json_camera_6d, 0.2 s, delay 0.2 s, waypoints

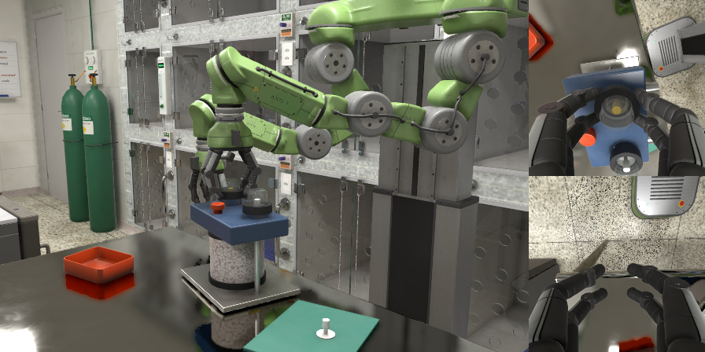R -154 76 1356, 0 98 19, 68 13 -72, 28, tips 18 -22 147, 18 21 146, -18 21 146, -18 -21 146. L -72 32 1046, 0 98 19, 94 -7 34, 41, tips 19 28 146, 18 -29 146, -18 -29 146, -18 29 146. Base. Camera 1315, 0 -98 -19
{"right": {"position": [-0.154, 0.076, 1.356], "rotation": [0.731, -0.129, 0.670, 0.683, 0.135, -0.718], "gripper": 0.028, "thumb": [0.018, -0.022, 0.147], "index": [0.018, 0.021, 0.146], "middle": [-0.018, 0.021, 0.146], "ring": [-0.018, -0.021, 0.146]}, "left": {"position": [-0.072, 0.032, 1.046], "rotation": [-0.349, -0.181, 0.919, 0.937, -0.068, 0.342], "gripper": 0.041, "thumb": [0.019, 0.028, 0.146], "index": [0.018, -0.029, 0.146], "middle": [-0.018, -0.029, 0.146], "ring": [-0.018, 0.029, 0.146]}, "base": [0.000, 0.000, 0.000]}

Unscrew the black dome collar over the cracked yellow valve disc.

{"right": {"position": [-0.154, 0.076, 1.355], "rotation": [0.731, -0.128, 0.671, 0.683, 0.136, -0.718], "gripper": 0.028, "thumb": [0.018, -0.022, 0.147], "index": [0.018, 0.022, 0.146], "middle": [-0.018, 0.022, 0.146], "ring": [-0.018, -0.022, 0.146]}, "left": {"position": [-0.072, 0.029, 1.045], "rotation": [-0.737, -0.131, 0.663, 0.676, -0.141, 0.723], "gripper": 0.026, "thumb": [0.018, 0.018, 0.144], "index": [0.018, -0.014, 0.142], "middle": [-0.018, -0.015, 0.142], "ring": [-0.018, 0.014, 0.142]}, "base": [0.000, 0.000, 0.000]}
